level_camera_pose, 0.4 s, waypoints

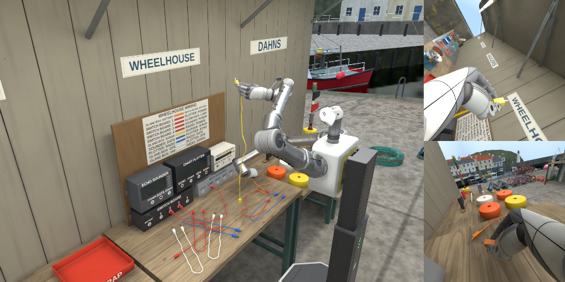R 252 1111 1983, -18 72 67, 97 0 25, 2, tips 16 37 134, 18 62 135, 7 49 68, -11 47 60. L 129 319 1520, -74 -21 64, 66 0 75, 1, tips 17 -38 133, 18 -63 135, 7 -48 67, -11 -46 60. Base. Camera 1168, -1 38 92, 100 3 0
R563778746482572567597500525002t500500500i500500500m500500500r500500500 L532580630426479564566500575001t500500500i500500500m500500500r500500500 B500500500

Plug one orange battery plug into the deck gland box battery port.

R583778752514570571598499482000t504532485i505468483 L532580630426479564566500575000t499463481i507537478r500501500
